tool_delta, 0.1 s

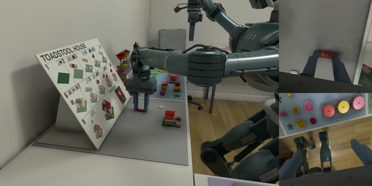R 266 105 1119, 0 100 0, 20 0 98, 110. L 11 350 775, 0 100 0, -92 0 39, 31. Base. Camera 363, 0 35 94, 100 -1 0

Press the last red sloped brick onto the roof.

R500500500 L500500500500500500469 B500500500
